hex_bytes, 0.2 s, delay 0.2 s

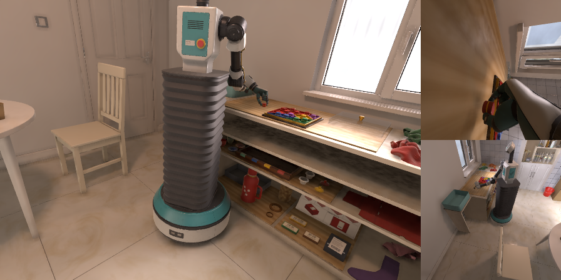R 428 375 1606, 12 71 -70, 99 -2 16, 14, tips 15 28 124, 15 68 125, 6 45 63, -10 42 56, -22 42 51. Base. Camera 1215, 3 40 92, 100 -7 0

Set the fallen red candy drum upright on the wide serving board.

8387FA846800800800FFF800800800800800800800800800800800800800800800800800800
